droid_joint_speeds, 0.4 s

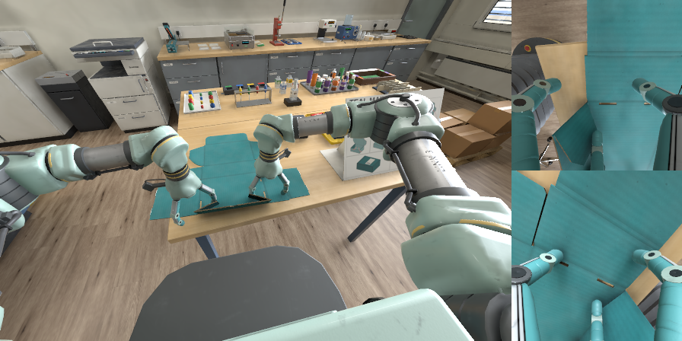R joints 96 31 -107 103 -114 89 46, 482 -131 16, -1 1 -100, -100 2 1, 105, tips 0 -60 146, 53 32 146, -52 30 146. L joints 88 33 -93 113 -127 106 76, 442 125 35, 0 0 -100, 87 49 0, 110, tips 0 63 146, 54 -32 147, -55 -30 146. Torso joints 325. Base. Head -11 46. Camera 102 -15 511, 68 -14 -72, -19 -98 0

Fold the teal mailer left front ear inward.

[0.00, 0.00, 0.00, 0.00, 0.00, 0.00, 0.00, 0.24, 0.000, 0.000, 0.000, 0.000, 0.000, 0.000, 0.000, 0.000, 0.000, 0.03, 0.04, -0.01, -0.08, 0.04, -0.01, -0.12, 0.22, 0.000, 0.000, 0.000, 0.000, 0.000, 0.000, 0.000, -0.003, 0.001, 0.000, 0.000, 0.000, 0.000, 0.00, 0.00]
